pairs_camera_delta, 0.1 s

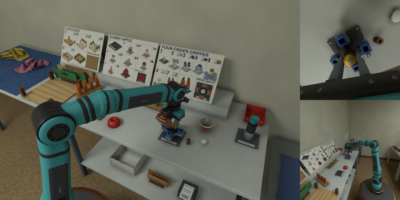R 126 135 1132, 3 79 61, 75 39 -54, 32. Base. Camera 891, -3 -79 -61

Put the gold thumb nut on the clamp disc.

position x=+0 y=+0 z=+0 grip=+15 | base forward=+0 left=+0 turn_left=+0.0
